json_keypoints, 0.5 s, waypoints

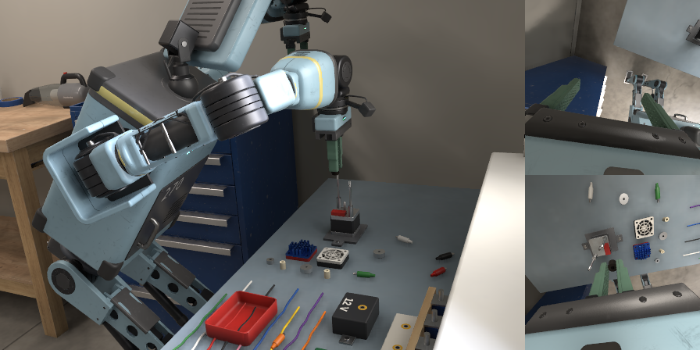R 497 18 186, 0 0 -100, -10 -99 0, 15. L 309 417 342, 0 0 -100, 0 -100 0, 110. Base. Camera 783 -1174 599, -34 88 -33, 94 33 -9
{"right": {"points": [497.7, 18.1, 306.4, 499.2, 35.7, 186.5, 495.7, 0.8, 186.4]}, "left": {"points": [308.5, 417.0, 461.7, 308.7, 352.0, 341.7, 308.6, 482.0, 341.7]}, "base": [0.0, 0.0, 0.000]}

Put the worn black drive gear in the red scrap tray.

{"right": {"points": [447.9, -167.0, 270.4, 448.6, -152.0, 150.4, 445.6, -181.9, 150.4]}, "left": {"points": [308.5, 416.5, 462.0, 308.7, 351.6, 341.9, 308.6, 481.6, 342.1]}, "base": [0.0, -0.1, 0.000]}
